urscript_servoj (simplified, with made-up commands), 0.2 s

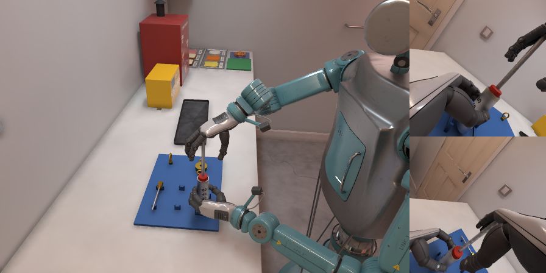R joints 65 10 -57 107 21 -90 47, 528 31 216, 22 7 -97, 91 34 23, 76, tips 15 1 124, 21 92 125, 4 92 125. L joints 15 20 -34 98 -2 -9 109, 536 38 92, 38 -92 -12, -93 -38 0, 29, tips 15 -23 124, 21 -67 125, 5 -68 125. Torso joints 313. Base. Camera 501 717 728, 4 -84 -54, -100 -5 1
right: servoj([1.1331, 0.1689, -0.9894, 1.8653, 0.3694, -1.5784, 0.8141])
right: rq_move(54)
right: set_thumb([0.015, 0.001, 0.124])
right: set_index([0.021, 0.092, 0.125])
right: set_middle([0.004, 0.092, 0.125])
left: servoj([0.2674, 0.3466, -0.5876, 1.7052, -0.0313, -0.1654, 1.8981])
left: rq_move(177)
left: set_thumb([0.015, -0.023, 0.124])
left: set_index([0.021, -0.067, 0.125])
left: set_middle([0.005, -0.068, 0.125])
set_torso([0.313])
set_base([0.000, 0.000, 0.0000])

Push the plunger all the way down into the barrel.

right: servoj([1.0989, 0.1809, -1.0086, 1.8594, 0.3466, -1.5462, 0.8175])
right: set_thumb([0.015, 0.001, 0.125])
right: set_middle([0.004, 0.091, 0.125])
left: servoj([0.2695, 0.3458, -0.5895, 1.7000, -0.0302, -0.1660, 1.8984])
left: rq_move(216)
left: set_thumb([0.017, -0.045, 0.118])
left: set_index([0.020, -0.054, 0.121])
left: set_middle([0.004, -0.060, 0.122])
